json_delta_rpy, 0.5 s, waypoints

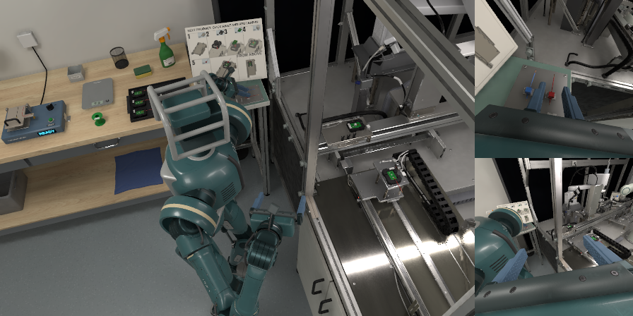R 327 -142 432, 3 96 -28, 99 1 15, 110. L -20 675 45, 72 39 -58, 48 -88 0, 33. Base. Camera 450 -717 1368, -24 58 -78, 96 27 -9

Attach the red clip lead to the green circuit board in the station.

{"right": {"position": {"x": 0.1, "y": 0.3, "z": 0.0}}, "left": {"position": {"x": 2.3, "y": 2.1, "z": -17.1}}, "base": {"forward": -0.1, "left": 0.0, "turn_left": 0.0}}
